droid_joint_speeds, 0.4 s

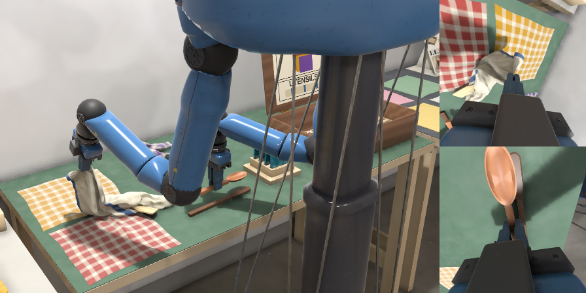R joints -33 3 103 -1 -105 120, 394 -12 858, 2 0 -100, -100 -6 -2, 13. L joints 19 9 111 9 -94 73, 549 345 970, 47 0 -88, 88 -1 47, 2. Torso joints 727. Base. Camera -818 840 1678, 74 -53 -42, -59 -81 -1

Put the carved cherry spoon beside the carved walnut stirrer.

[-0.09, -0.13, 0.03, 0.00, 0.09, 0.10, 0.91, 0.00, 0.00, 0.00, 0.00, 0.00, 0.00, 0.97, 0.000, 0.000, 0.000, 0.000]
